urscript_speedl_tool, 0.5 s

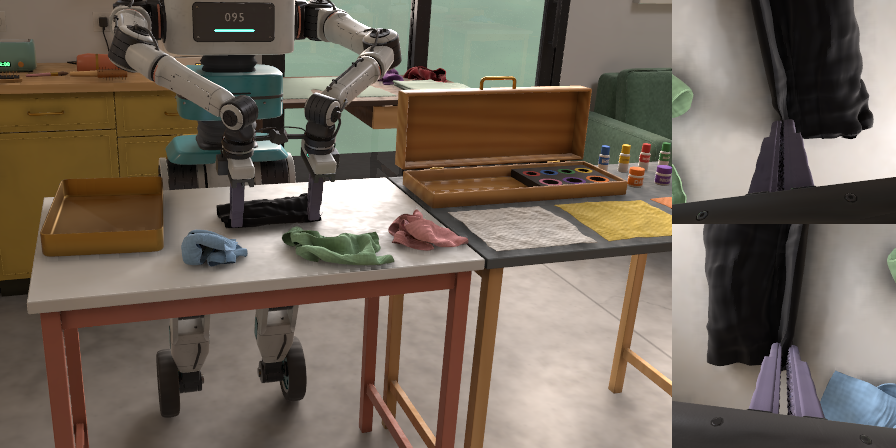R -203 593 1616, -6 97 21, 28 22 -93, 8. L -34 592 1671, -6 97 22, -28 -22 93, 2. Base. Camera 618, 1 35 94, 100 -3 0

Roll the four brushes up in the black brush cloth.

speedl(in_tool([0.002, 0.000, 0.008, -0.08, 0.01, 0.00]), a=5) # right
rq_move(239) # right
speedl(in_tool([0.000, 0.000, 0.010, 0.08, 0.01, 0.00]), a=5) # left
rq_move(245) # left
set_base([0.000, 0.000, 0.000])
